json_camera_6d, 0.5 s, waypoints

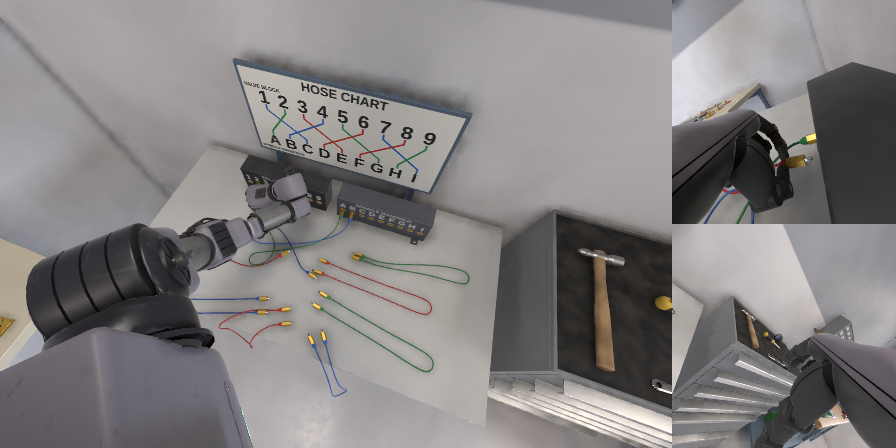R 364 477 427, 50 33 80, 67 -73 -11, 96, tips 15 -12 123, 26 105 124, 5 106 125, -16 106 122, -40 102 103. L -277 -84 1011, -23 28 93, 97 10 21, 0, tips 14 -36 108, 21 -54 110, 5 -45 63, -12 -43 56, -28 -41 51. Base. Head 62 62. Camera 896, 0 -47 -88
{"right": {"position": [0.364, 0.477, 0.427], "rotation": [-0.550, -0.597, 0.584, 0.672, -0.732, -0.115], "gripper": 0.096, "thumb": [0.015, -0.012, 0.123], "index": [0.026, 0.105, 0.124], "middle": [0.005, 0.106, 0.125], "ring": [-0.016, 0.106, 0.122], "little": [-0.040, 0.102, 0.103]}, "left": {"position": [-0.277, -0.084, 1.011], "rotation": [0.035, -0.955, 0.296, 0.973, 0.100, 0.208], "gripper": 0.000, "thumb": [0.014, -0.036, 0.108], "index": [0.021, -0.054, 0.110], "middle": [0.005, -0.045, 0.063], "ring": [-0.012, -0.043, 0.056], "little": [-0.028, -0.041, 0.051]}, "base": [0.000, 0.000, 0.000], "head": [1.078, 1.083]}

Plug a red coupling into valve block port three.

{"right": {"position": [0.364, 0.477, 0.427], "rotation": [-0.550, -0.597, 0.584, 0.672, -0.732, -0.115], "gripper": 0.096, "thumb": [0.015, -0.012, 0.123], "index": [0.026, 0.105, 0.124], "middle": [0.005, 0.106, 0.125], "ring": [-0.016, 0.106, 0.122], "little": [-0.040, 0.102, 0.103]}, "left": {"position": [-0.269, -0.100, 1.018], "rotation": [0.043, -0.957, 0.287, 0.973, 0.105, 0.205], "gripper": 0.000, "thumb": [0.018, -0.049, 0.101], "index": [0.021, -0.042, 0.102], "middle": [0.005, -0.045, 0.063], "ring": [-0.012, -0.043, 0.056], "little": [-0.028, -0.041, 0.051]}, "base": [0.000, 0.000, 0.000], "head": [1.078, 1.083]}
